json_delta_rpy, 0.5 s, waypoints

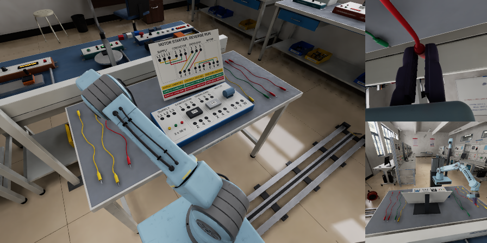R 809 147 876, 52 -7 -85, 14 99 1, 10. Base. Head -32 49. Camera 7 143 1481, 56 -34 -76, -52 -85 0

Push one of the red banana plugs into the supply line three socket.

{"arm": {"position": {"x": -79.8, "y": -0.4, "z": 44.9}, "rotation": {"roll": 2.2, "pitch": 16.7, "yaw": -30.2}, "grip": 0.00}, "base": {"forward": 0.0, "left": -0.1, "turn_left": 0.0}}
